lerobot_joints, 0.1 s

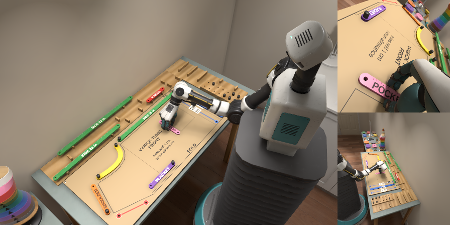R joints 24 -3 83 34 -90 -63, 509 -104 16, 1 4 -100, 36 93 4, 26, tips 15 26 125, 24 67 126, 7 68 125, -10 42 56, -22 41 51. Torso joints 405. Base. Camera 191 840 1248, 21 -63 -75, -95 -32 0
{"j1.pos": 24.0, "j2.pos": -2.7, "j3.pos": 82.6, "j4.pos": 33.5, "j5.pos": -89.5, "j6.pos": -63.4, "grip.pos": 27, "thumb_x.pos": 15.2, "thumb_y.pos": 26.3, "thumb_z.pos": 124.7, "index_x.pos": 23.6, "index_y.pos": 67.2, "index_z.pos": 125.8, "middle_x.pos": 6.7, "middle_y.pos": 67.6, "middle_z.pos": 125.1, "ring_x.pos": -10.0, "ring_y.pos": 42.4, "ring_z.pos": 56.0, "little_x.pos": -21.8, "little_y.pos": 41.5, "little_z.pos": 50.7, "t1.pos": 404.8, "forward.pos": 0.0, "left.pos": 0.0, "turn_left.pos": 0.0}

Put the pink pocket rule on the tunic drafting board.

{"j1.pos": 24.0, "j2.pos": -2.7, "j3.pos": 82.6, "j4.pos": 33.5, "j5.pos": -89.5, "j6.pos": -63.4, "grip.pos": 35, "thumb_x.pos": 15.5, "thumb_y.pos": 22.9, "thumb_z.pos": 124.8, "index_x.pos": 23.6, "index_y.pos": 71.4, "index_z.pos": 125.9, "middle_x.pos": 6.7, "middle_y.pos": 70.7, "middle_z.pos": 125.2, "ring_x.pos": -10.0, "ring_y.pos": 39.7, "ring_z.pos": 60.6, "little_x.pos": -21.3, "little_y.pos": 39.9, "little_z.pos": 55.2, "t1.pos": 404.8, "forward.pos": 0.0, "left.pos": 0.1, "turn_left.pos": 0.0}
